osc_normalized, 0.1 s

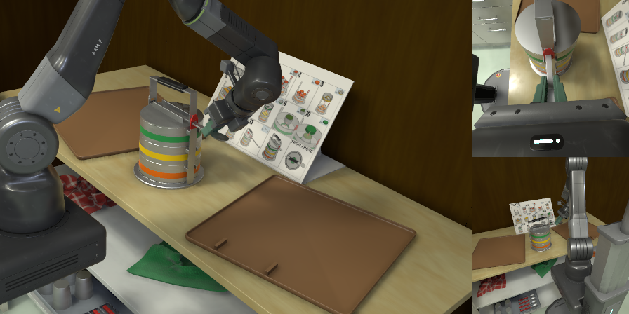R 493 -64 940, 1 65 -76, 100 -2 0, 11. Base. Camera -431 -1011 1552, 65 60 -46, 71 -69 10

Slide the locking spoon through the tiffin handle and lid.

[-0.001, -0.040, 0.000, 0.000, 0.000, 0.000, 1.00, 0.000, 0.000, 0.000]
